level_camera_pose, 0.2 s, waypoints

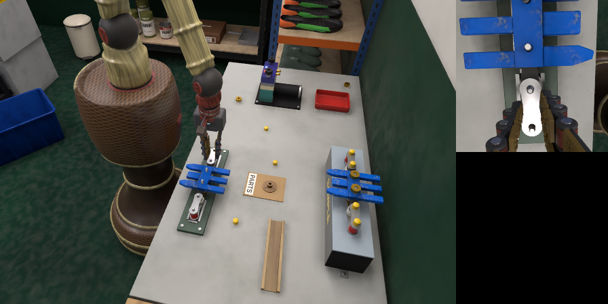R -56 758 736, 0 100 0, -98 0 22, 21. Base. Camera 1623, 0 72 70, 100 0 0
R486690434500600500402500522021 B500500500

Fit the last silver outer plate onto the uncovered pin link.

R486690434500600500403500523034 B500501500
